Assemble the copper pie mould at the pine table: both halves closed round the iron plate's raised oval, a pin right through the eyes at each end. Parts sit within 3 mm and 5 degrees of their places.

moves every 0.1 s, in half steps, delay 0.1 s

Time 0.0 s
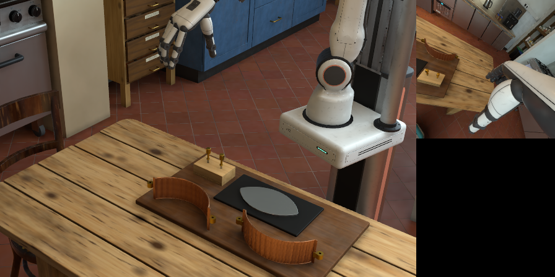C531 R495690695499600501419500442136t521485675i530648677m506649678r482650673l460647646e620610698

hold
B499503500
B497510500
B494521500
B491531500
R505498497 B487541500
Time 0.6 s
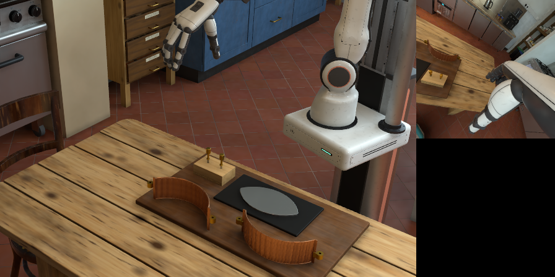C531 R500690691500600501419500442136t521485675i530648677m506649678r482650673l460647646e623610696

B485549499
B484555499
B482559500
B481563500
B480565499
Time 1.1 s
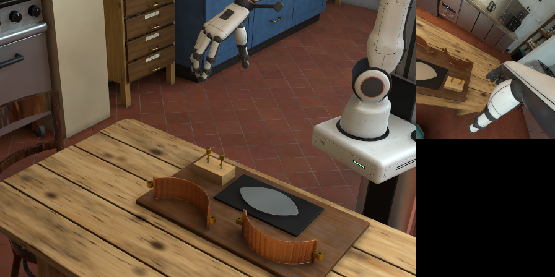C531 R524690673500600501419500442136t521485675i530648677m506649678r482650673l460647646e645610679

B481564499
B481563500
B483558500
B484552499
B486546499
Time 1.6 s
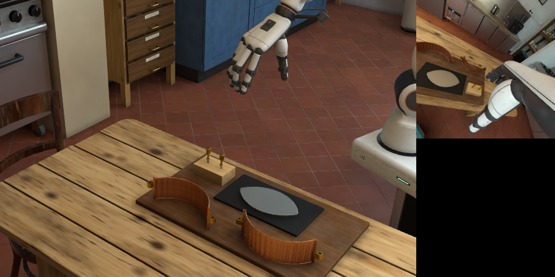C531 R551690652499600501419500442136t521484675i530648677m506649678r482650673l460647646e673610657

B489537500
B492527500
B495517500
hold
hold
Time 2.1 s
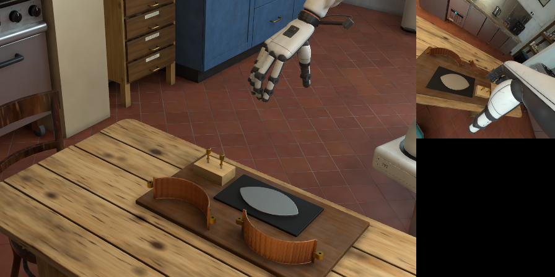C531 R565690642499600501419500442136t521484675i530648677m506649678r482650673l460647646e688610645

hold
hold
hold
hold
Rr500498500
Ri502500500m501500500r500472500l501489505
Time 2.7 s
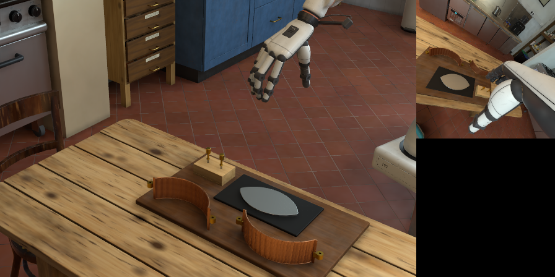C531 R564690642500600501419500442136t521485675i530648677m506649678r482650673l460647646e688610645

Ri503500500m502500500r501427480l505450508
Ri503500500m503500500r503415438l510415480
Rr503446427l509426439
Rr502483453l506467436
Rr501499486l501496466
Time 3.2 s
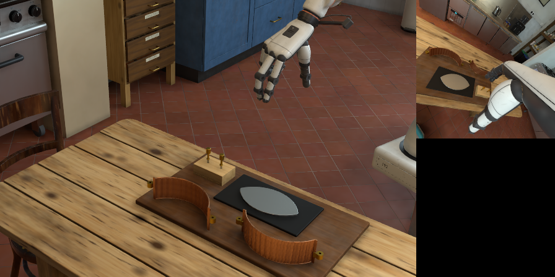C531 R564690642499600501418500442136t521484675i533648677m509649678r485557604l471553607e688610645

Rr501500497l500502490
R501500497t500502501i500494501m500497500r500501494l500501495
R499506484500498500500t500508501i500489501m500492500
R493514466500496500500t500513501i500486500m500488500
R489524442502494499500t500513501i500489500m500488500
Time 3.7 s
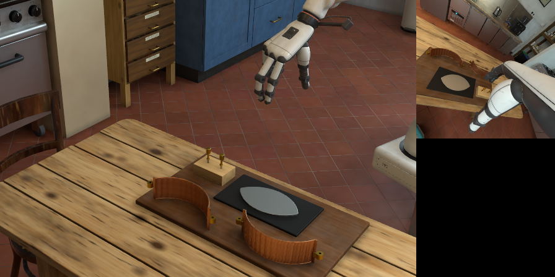C531 R564691640500600501419500441131t521488676i533639678m509643678r486557594l470556585e688610645

R487532421502492499500i500489500m500488500
R486538410502490499500i501488500m500488500
R485540404500490500500i501488500m500488500
R484540402500490500500t500502498i500488500m500488500
R485540404500490500500t500508499i500488500m500488500
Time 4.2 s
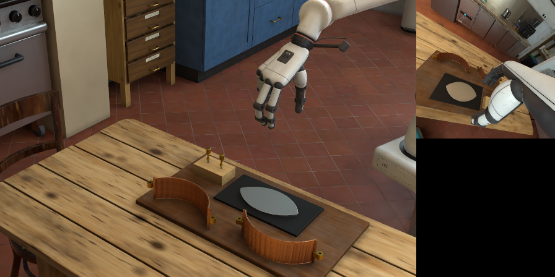C531 R560700617502600503424503435099t522500677i534619678m509623678r486557594l470556584e681609647

R484540402500488500500t500511500i500488500m500488500
R484540402498488501500t500512500i500488500m500488500
R484540402498490501500t500512500i500488500m500488500
R485540401498490501500t500512500i500488500m500488500
R485538404498490501500t500512500i500495500m500488500
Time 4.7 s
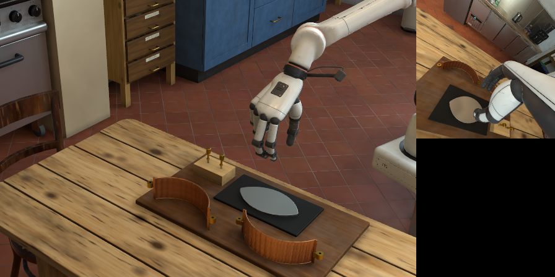C531 R555711591503600506431506428062t522517677i534599678m509603678r486557594l470556584e667610643

R485538404498490501500t500511500i500495500m500495500
R485540404498490501500t500511500m500495500
R484540402498490501500t500512500
R484540402498490501500t500502500m500499500
R483538405498490501500t500508498i499495498m500495498r500501498l501500499
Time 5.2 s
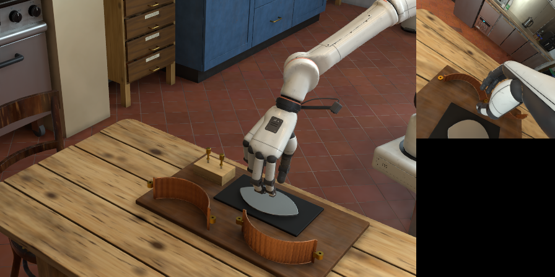C531 R550723565504600507439508422035t522535677i534592678m509593678r486557594l470556584e651615633

R485538408498490501500t500502500i499500500m500499500r500501500l501500500
R488536419498492501500t500504500i500501500
R491530441498494501500t499502501r500500501
R495520465t500507499i500497500m500497499r500500499l500500499
R498510482t500501500i500501500m500501500r500499500l500499500
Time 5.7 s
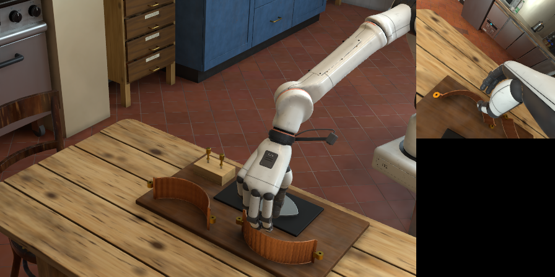C531 R547733544504599509445510417030t521540677i534592678m509591678r486557594l470556584e639624620

R499502496i500501500
Rr500500501l500500501
hold
hold
hold
hold
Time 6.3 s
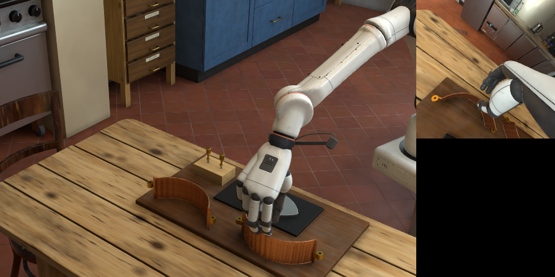C531 R547733542503600508445509417030t521541676i533592678m509592678r486557594l470556585e638625619

R502496503
hold
R499496503
hold
R501498502
hold
R501508502t500505500i500496500m500495500
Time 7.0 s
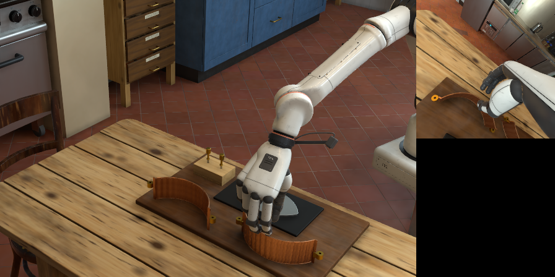C531 R547733542504600508445508417030t521541676i533592678m509592678r486557594l470556585e638625619

R500524500
R499542498i500496500m500495500
R499554498i500499500m500499500r500500499
R502556499498502501500t500507498i500497499m500496498r500501497l501500498
R501546502t500503500i500496500m500495500r500500499l501500500
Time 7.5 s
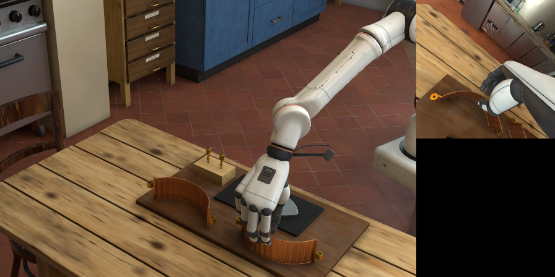C531 R546743542504600508444509417020t522546676i533588678m509587678r486557594l470556585e635628617

R501528502t500502501r500500501
R501510502t500500501i500497501m500497501l500500501
Rt500503500i500496500m500495500
Rt500505500i500495500m500495500
Ri500495500m500495500
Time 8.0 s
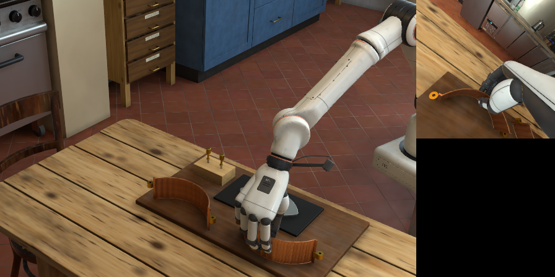C531 R546749542503600507444508418008t522550676i534581678m509579678r486557594l470556585e633629616

Rt500504500i500495500m500495500
Rt500505500i500495500
Rt500502499i500499499m500499499
Rt501511496i499496498m500496497r500500497l500500498
Rt502519493i498493497m499491495r500500496l501500496
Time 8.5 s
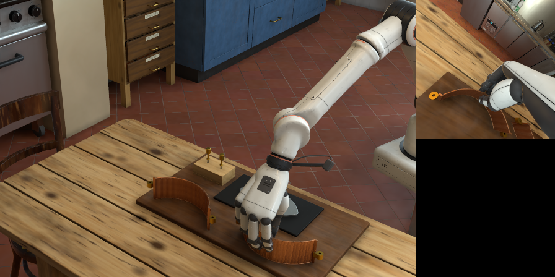C531 R546748542503600507444508418000t522554677i534576678m509575678r486557594l470556585e633629616

Rt502522491i498490496m499489494r500500496l501501496
Rt502521492r500500496l501501496
Rr500500496l501501496
R501486502r500500496
R501468502r500501496l500501497
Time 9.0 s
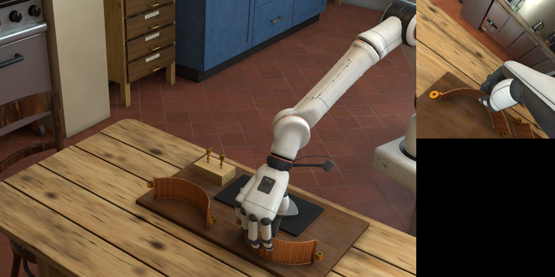C531 R546749542503600507444508418000t522557676i534574677m509574677r486557587l470557578e633629616

R501456519r500501496l500501497
R498454550500502500500
R495464581r499501497l500501497
R493480599499502498500
R491494611501504497500r499502498l500501498
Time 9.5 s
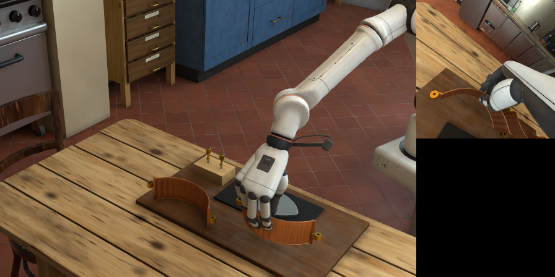C531 R546739554503600507443507418000t522557676i534574677m509574677r486558582l469558574e638624622

R492498612502504499500
R493498607502504499500
R494498601r500502499
R495506581502502499500
R498516550
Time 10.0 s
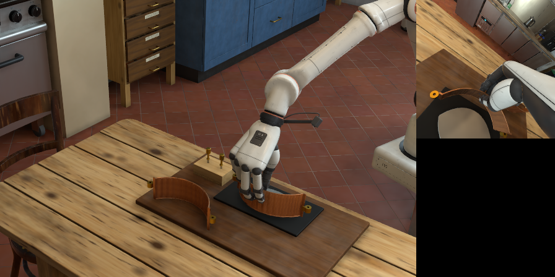C531 R543739582503600506440506420000t522557676i534574677m509574677r486560580l469559572e641620634

R499516523
R501508509503500498500
hold
hold
hold
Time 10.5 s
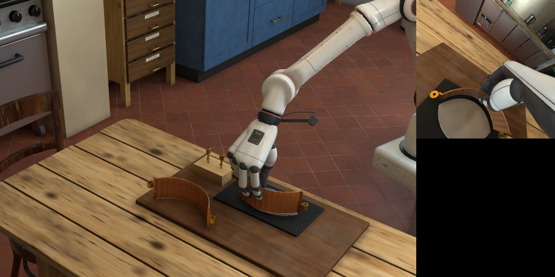C531 R543742587504600507440508420000t522557676i534574677m509574677r486561580l469559572e640620635

hold
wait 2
R502508503502500499500
R505518507503498498500
R505522507
R505516507
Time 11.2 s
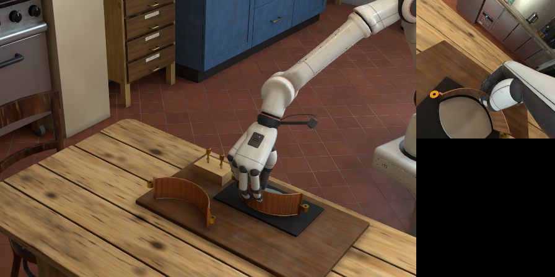C531 R543745587505600508441510420000t522557676i534574677m509574677r486561580l469559572e639620635

R507508507
R507502507t501516494i498493497m500492496
Rt500505498i499498499m500497499
Rt500499500i500501500m500501500
Rt500499500i500501500m499501500
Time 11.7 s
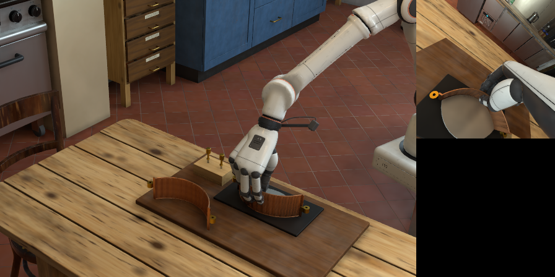C531 R544747589505600508441509420000t522555676i534575677m509575677r486561580l469559572e638621635

Rt500499500i500502500m500502500
Rt500498500i500502500m500502500
Rt500497500i500504500m500504500
hold
Ri500504500m500504500r500497504l501498505
Rt500499500m500503500r500495506l500498504
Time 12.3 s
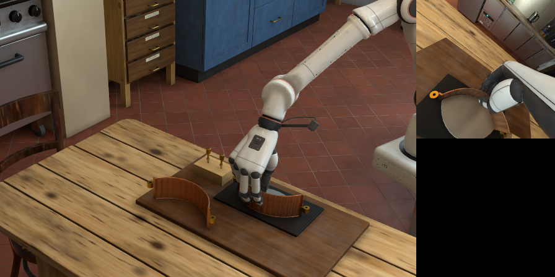C531 R544747589505600508441510420006t522552676i534580677m509579677r486561580l469559572e638621635

Ri500502501r500498508l501498508
Rt500499501r500499505l501499506
Rr500499504l500500504
Rm500501500r500500503l500500503
Rr500500503
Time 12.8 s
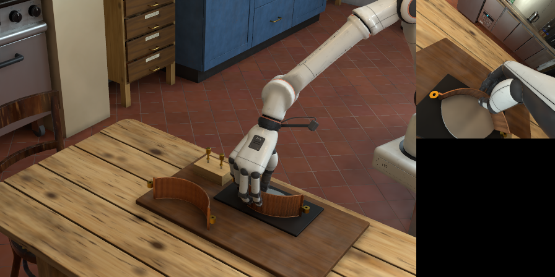C531 R544747589505600508441510420011t521550677i534583678m509582677r486557589l469556581e638621635

R501496502t500498500i500502500m500503501r500500503
R501482502t500492500i500508500m500508501r500500503l501499501
R501462502t500491500i500509500m500508500l501499501
R501434502
R497418502
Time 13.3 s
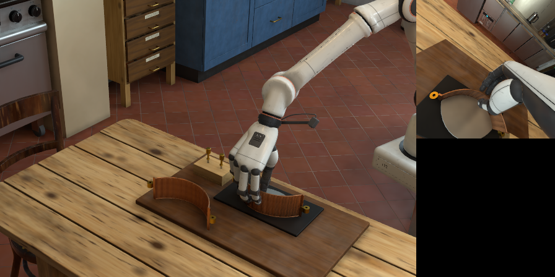C531 R544743589505600508441510420024t521544677i534589678m509590678r486557594l470556584e640620636

R470424506500502500500
R439444513499504498500
R416476519501504497500
R404500523500506500500
R399510523498506501500
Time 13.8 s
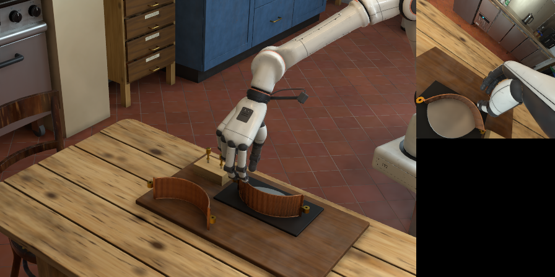C531 R533727591505600508439510421029t521541677i534592678m509592678r486557594l470555584e638621637

R403510525496506505500
R424508521486504512500
R449506518476504521500
R468504517472504526500
R479504515472504526500
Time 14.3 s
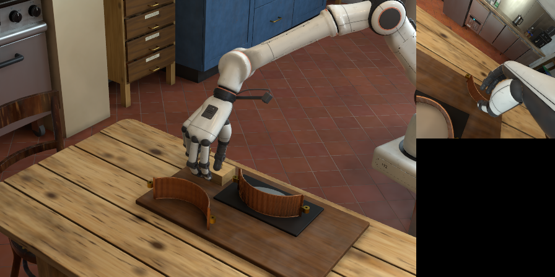C531 R510730596499600499436498423029t521541677i534592678m509592678r486557594l470555584e624630639

R482506512475504524500
R481510511479502519500
R478514510486502512500
R475516510
R483510504
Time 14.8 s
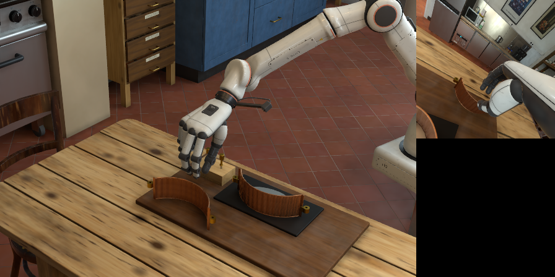C531 R503732598481596479437472428029t521541677i534592678m509592678r486557594l470555584e623631644

hold
R503496501501500502500
hold
hold
hold
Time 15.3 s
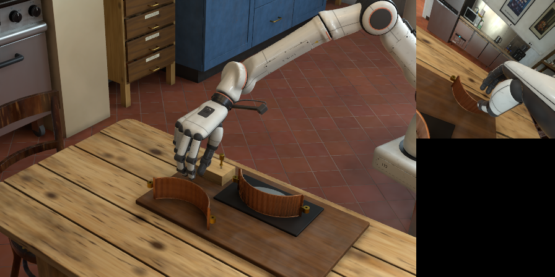C531 R500734599481596479437472428029t521541677i534592678m509592678r486557594l470555584e621632644

hold
hold
R503498498
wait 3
R503514501t500506500i500495500m500496500
R503532501
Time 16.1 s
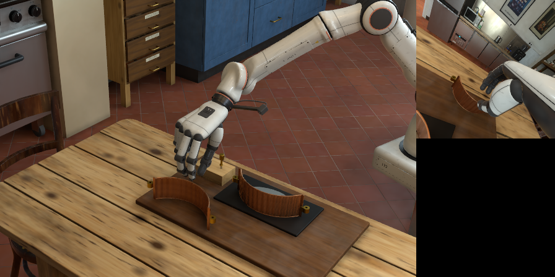C531 R500734598481596479437472428029t521541677i534592678m509592678r486557594l470555584e621632644

R503550501i500495500m500496500
R503556501t500505498i500498499r500501499
R504550502t500502500i500498500r500501500
R503536501t500504500i500495500m500496500
R501516502i500496500m500496500
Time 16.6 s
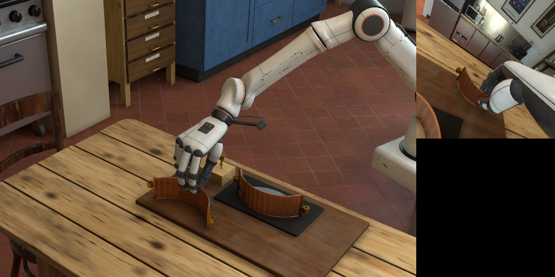C531 R501747598481596479437472428016t522549676i534586678m509587678r486557594l470555584e616637643

R503506501t500504500i500495500m500495500
Rt500504500i500495500m500495500
Rt500504500i500495500m500495500
Rt500504500i500495500m500495500
Rt499504500i500499500m500495500
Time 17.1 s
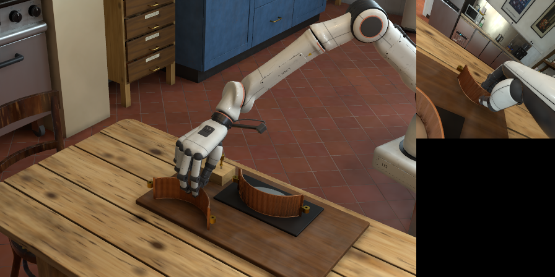C531 R501749598481596479437472428002t522554677i534578678m509579678r486557594l470555584e615638643

Rt500502499i499498499m500499499
Rt501511496i498494497m500496497r500500497l500500498
Rt502520492i498489496m500492495r500500496l501500496
Rt502523491i498488496m499490495r500500496
Rr500500496l501501496
Rm499490495r500500496l501501496
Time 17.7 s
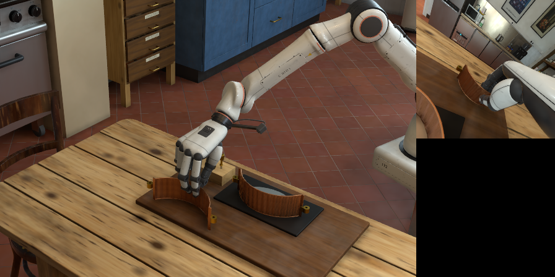C531 R501749598481596480437472428000t522557676i534576678m509577677r486557590l470555581e615638643

R500492500r500500496
R500476500r499501496l500501497
R503456501r499501496l500501497
R503426501
R504404502r500501497l500501497
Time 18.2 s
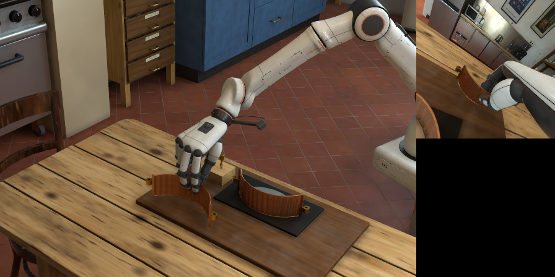C531 R501744598481596479437472428000t522557676i534576678m509577677r486558584l470557576e617636644

R513392505
R533400509
R566438518500498500500t503520492m499489495r499502498l500501499
R595476525500496500500
R609498527499494498500
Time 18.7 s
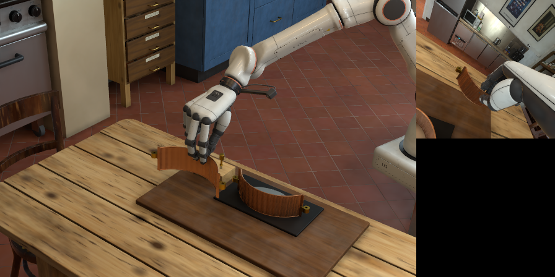C531 R508721601480596480437472428000t522558676i534576678m509578677r486559580l469559573e631624645

R611502528
R613504529501496497500
R613504529501494497500
R613504529
R610504529501494494500
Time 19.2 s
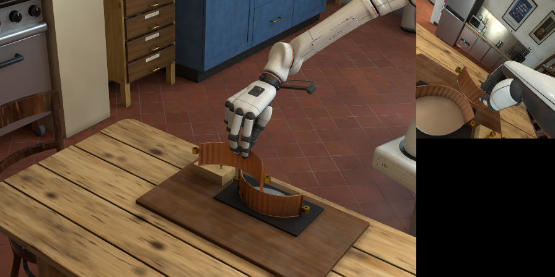C531 R537721608480596478440471426000t522558676i534576678m509578678r485560580l469559572e653614648

R609504527
R597506525501496497500
R573512518501496497500
R542518512
R518514505
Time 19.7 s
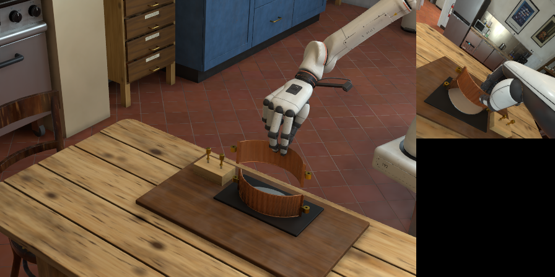C531 R563723615480596478442471424000t522558676i534576678m509578678r485560580l469559572e672610648

Rt503520493i497488495m499489494r500501499
hold
hold
hold
hold
